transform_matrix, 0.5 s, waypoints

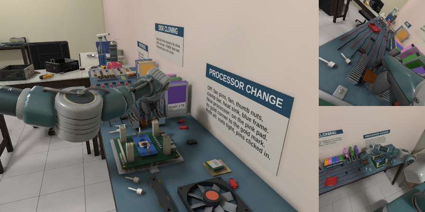R 626 25 22, 1 3 -100, 6 100 3, 37, tips 15 20 124, 23 72 125, 7 72 125, -10 42 56, -22 41 51. Base. Camera 371 -773 429, 34 86 -38, 93 -37 -1
matrix: -0.998 0.056 0.008 0.626 0.056 0.998 0.030 0.025 -0.006 0.030 -1.000 0.022; gripper: 0.037; thumb: 0.015 0.020 0.124; index: 0.023 0.072 0.125; middle: 0.007 0.072 0.125; ring: -0.010 0.042 0.056; little: -0.022 0.041 0.051
base: 0.000 0.000 0.000

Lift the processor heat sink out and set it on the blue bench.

matrix: -0.998 0.055 0.009 0.626 0.055 0.998 0.029 0.024 -0.007 0.029 -1.000 0.020; gripper: 0.045; thumb: 0.015 0.016 0.124; index: 0.024 0.077 0.125; middle: 0.006 0.077 0.125; little: -0.021 0.040 0.052
